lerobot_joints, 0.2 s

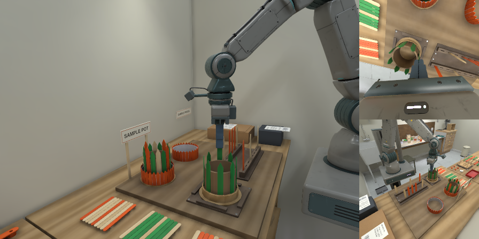R joints -24 16 19 116 -7 48 18, 386 271 158, 1 0 -100, 48 -88 1, 1. Torso joints 480. Camera 110 801 363, 61 -76 -21, -78 -62 -4
{"j1.pos": -23.5, "j2.pos": 16.2, "j3.pos": 18.9, "j4.pos": 116.4, "j5.pos": -7.4, "j6.pos": 48.4, "j7.pos": 17.7, "grip.pos": 1, "t1.pos": 479.9}

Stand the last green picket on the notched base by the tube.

{"j1.pos": -24.0, "j2.pos": 16.8, "j3.pos": 18.8, "j4.pos": 116.5, "j5.pos": -7.7, "j6.pos": 47.6, "j7.pos": 18.3, "grip.pos": 0, "t1.pos": 479.8}
